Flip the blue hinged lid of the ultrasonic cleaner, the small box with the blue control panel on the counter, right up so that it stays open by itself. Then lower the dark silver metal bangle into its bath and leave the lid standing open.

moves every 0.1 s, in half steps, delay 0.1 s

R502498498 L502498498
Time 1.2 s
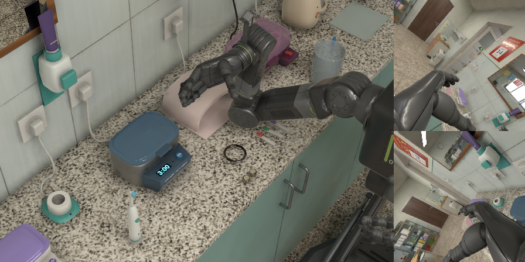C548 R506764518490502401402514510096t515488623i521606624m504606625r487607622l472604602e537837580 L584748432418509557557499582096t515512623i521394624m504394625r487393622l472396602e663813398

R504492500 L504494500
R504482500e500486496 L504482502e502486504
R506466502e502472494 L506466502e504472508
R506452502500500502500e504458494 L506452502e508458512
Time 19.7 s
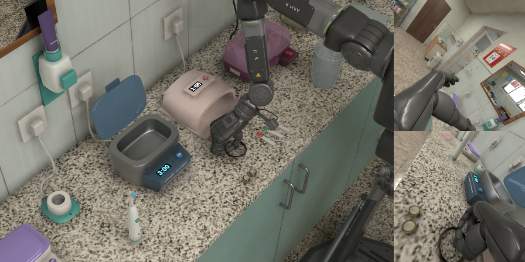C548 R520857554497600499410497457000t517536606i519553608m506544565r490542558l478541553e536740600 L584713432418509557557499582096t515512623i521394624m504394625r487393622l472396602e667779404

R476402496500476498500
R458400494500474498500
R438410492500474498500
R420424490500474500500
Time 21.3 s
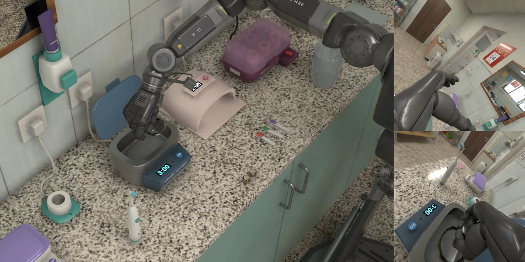C548 R465834548500600498447498415000t517536606i519553608m506545563r490542556l478541551e537751604 L584713432418509557557499582096t515512623i521394624m504394625r487393622l472396602e667779404

hold
hold
hold
hold
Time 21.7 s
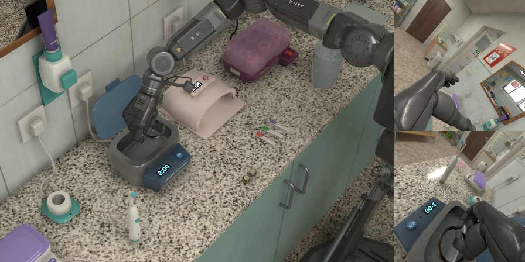C548 R465836548499600498446498416000t517536606i519553608m506545563r490542556l478541551e536753603 L585713432418509557557499582096t515512623i521394624m504394625r487393622l472396602e667779404

R498510498
R496524498
R496538498
R498544500500500502500
R500546500
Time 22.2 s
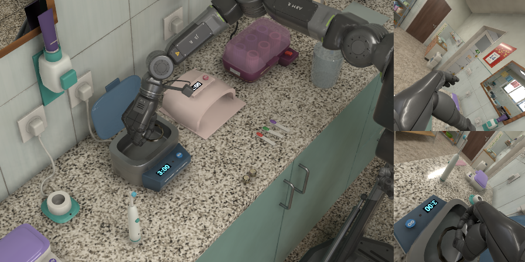C548 R464840548499600498447498416000t517536606i519553608m506545563r490542556l478541551e535756602 L584713432418509557557499582096t515512623i521394624m504394625r487393622l472396602e667779404

R502542500
R502532500
R504524500
R502512500
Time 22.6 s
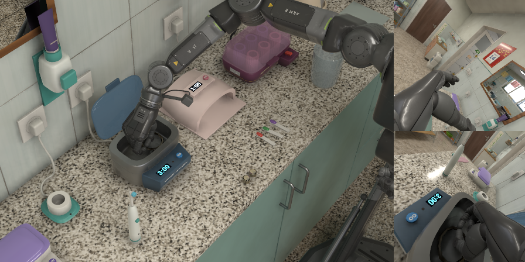C548 R463849548499600498447497415000t517536606i519553608m506545563r490542556l478541551e534761600 L584713432418509557557499582096t515512623i521394624m504394625r487393622l472396602e667779404

hold
hold
hold
hold
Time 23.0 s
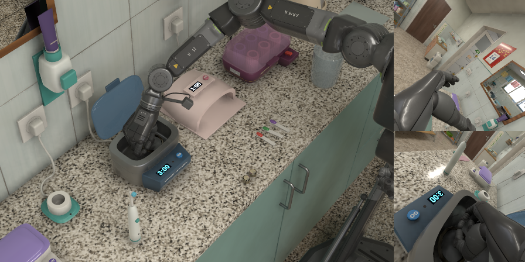C548 R463851548499600498446497416000t517536606i519553608m506545563r490542556l478541551e534762599 L584713432418509557557499582096t515512623i521394624m504394625r487393622l472396602e667779404

hold
R504496498
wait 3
Rt501504498i501496498
Rt499500500i500499500
Rt500499500i500501500
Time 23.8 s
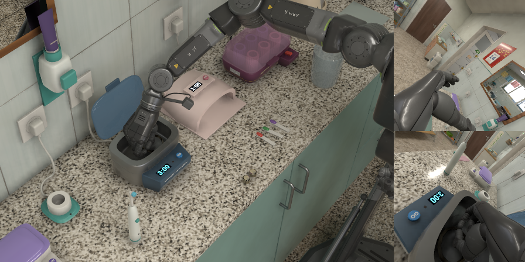C548 R464851548499600498447497416000t517536606i519553608m506545563r490542556l478541551e534762600 L584713432418509557557499582096t515512623i521394624m504394625r487393622l472396602e667779404

Rt500498500i500502500
Rt500498500i499503500
Rt500497500i499503500
Rt500495500i499507500m500499504r500499502l500499502
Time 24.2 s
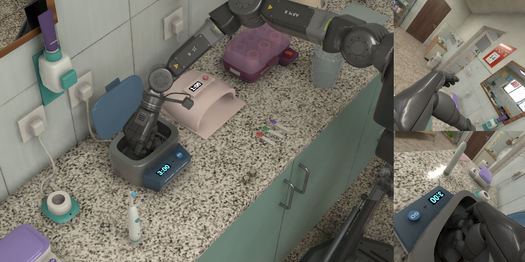C548 R464851548499600498447497416000t517534606i519555608m506545563r490542556l478541551e534762600 L584713432418509557557499582096t515512623i521394624m504394625r487393622l472396602e667779404

Rt500498500m500500504r500498506l501497503
Rm500500506l501498505
Rm500500506r500499503l500500504
Rm500499505r500500502l500500503
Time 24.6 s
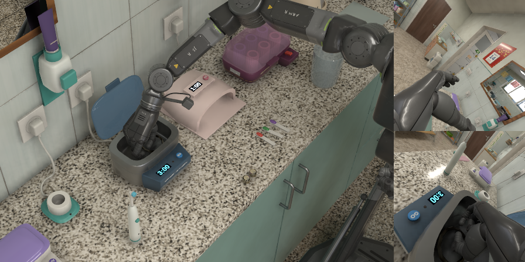C548 R464851548499600498446497416007t517531606i518561608m506544568r490540561l479539555e534762600 L584713432418509557557499582096t515512623i521394624m504394625r487393622l472396602e667779404

Rm500499504r500500502
Rm500500502l500500502
Rm500500502r500500502l501500502
Rr500500502
R502494500t500498500i499503499r500500502
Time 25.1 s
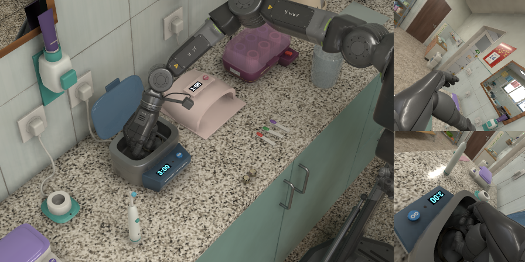C548 R464851548499600498447497416006t517532606i518562608m506543574r490540564l479539559e534762600 L584713432418509557557499582096t515512623i521394624m504394625r487393622l472396602e667779404

R502478500t500492500i499508499
R500458498t499487501i498513500
R502432498t498485504i498516504
R504416498500500504500t497485510i498517512
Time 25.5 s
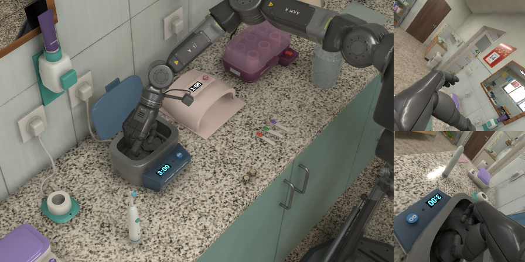C548 R463846548498600498447497416021t517522607i517572608m506543574r490540566l479539559e535760600 L584713432418509557557499582096t515512623i521394624m504394625r487393622l472396602e667779404

R506408498496502516500t498485515i499518517
R510412496490504528500t501483513i500514512
R516418494488506536500t501482507i500516504
R520422494488506538500t501484501i500512499
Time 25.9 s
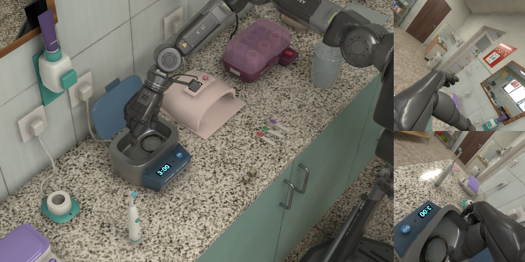C548 R464829548486599494446488417052t515502623i515594625m506543574r490540566l479539559e539747605 L584713432418509557557499582096t515512623i521394624m504394625r487393622l472396602e667779404

R524424490488508538500t501489499i500509498
R528428486488508538500t499494499
R534432478488508538500
R540436472488506538500
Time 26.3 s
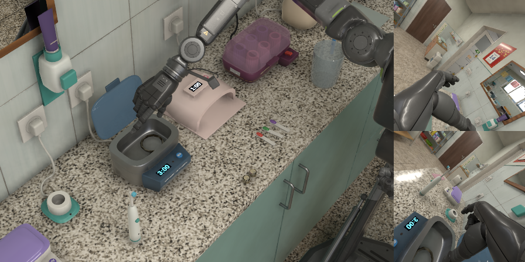C548 R468815545461591488448467421071t516488623i515605623m506543574r490540566l479539559e547738612 L585713432418509557557499582096t515512623i521394624m504394625r487393622l472396602e667779404

R546446464490506538500e532498524
R552454458490506538500e520500514
R554466456490506536500e508504508
R552472458488506532500
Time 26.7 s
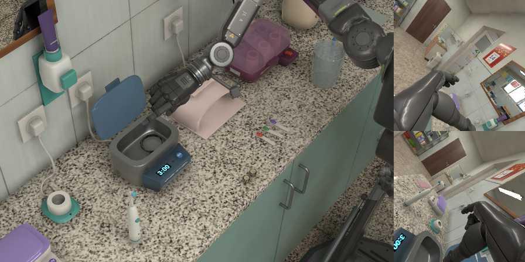C548 R476805539438577485455450426072t515488623i515606623m506543574r490540566l479539559e554737617 L585713432418509557557500582096t515512623i521394624m504394625r487393622l472396602e667779404

R542482466490504526500
R532490474494504520500
R518494484498502512500
hold
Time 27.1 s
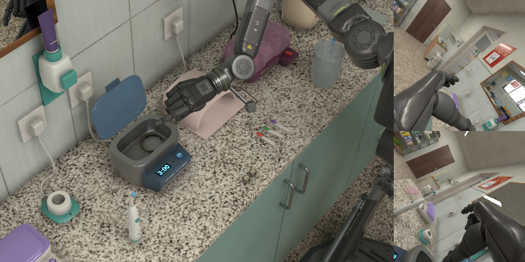C548 R483801533426565483462439431072t515488623i515606623m506543574r490540566l479539559e554740618 L585713432418509557557499582096t515512623i521394624m504394625r487393622l472396602e667779404

R502498498
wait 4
R500500498
hold
hold
hold
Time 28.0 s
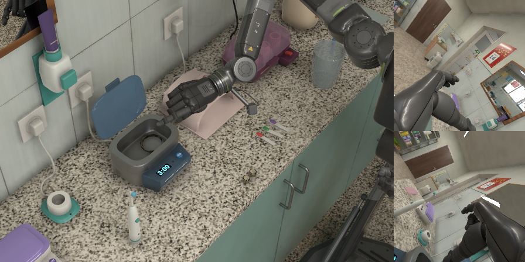C548 R483801532425564483462438431072t515488623i515606623m506543574r490540566l479539559e553740617 L585713432418509557557499582096t515512623i521394624m504394625r487393622l472396602e667779404

hold
hold
hold
hold
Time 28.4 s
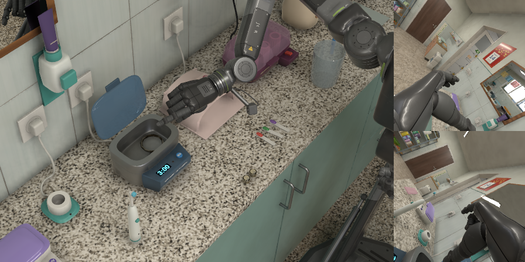C548 R483801532425564483462438431072t515488623i515606623m506543574r490540566l479539559e553740617 L585713432418509557557499582096t515512623i521394624m504394625r487393622l472396602e667779404

hold
hold
hold
hold
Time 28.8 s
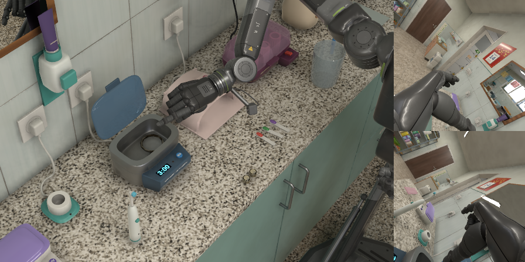C548 R483801532425564483462438431072t515488623i515606623m506543574r490540566l479539559e553740617 L585713432418509557557499582096t515512623i521394624m504394625r487393622l472396602e667779404

done
